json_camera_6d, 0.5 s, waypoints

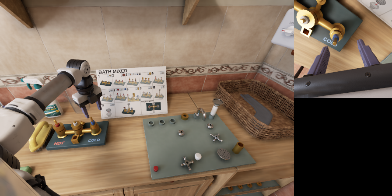R -260 65 625, -1 79 61, 61 -48 63, 59. Base. Head 28 37. Camera 1473, 0 -80 -61
{"arm": {"position": [-0.260, 0.065, 0.625], "rotation": [-0.791, -0.378, 0.481, 0.611, -0.479, 0.630], "gripper": 0.059}, "base": [0.000, 0.000, 0.000], "head": [0.487, 0.651]}

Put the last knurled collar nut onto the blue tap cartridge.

{"arm": {"position": [-0.065, 0.058, 0.674], "rotation": [-0.971, -0.148, 0.188, 0.240, -0.589, 0.772], "gripper": 0.059}, "base": [0.000, 0.000, 0.000], "head": [0.486, 0.651]}
